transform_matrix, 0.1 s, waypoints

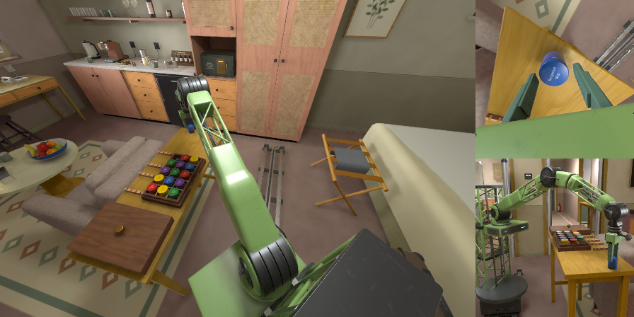R 1109 -184 57, 0 0 -100, -8 -100 0, 64. Base. Camera 7 147 754, 58 -42 -70, -59 -81 0
matrix: 0.997 -0.081 -0.003 1.109 -0.081 -0.997 -0.002 -0.184 -0.003 0.003 -1.000 0.057; gripper: 0.064
base: 0.000 0.000 0.000

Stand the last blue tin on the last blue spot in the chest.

matrix: 0.997 -0.080 0.000 1.109 -0.080 -0.997 -0.006 -0.184 0.000 0.006 -1.000 0.046; gripper: 0.024
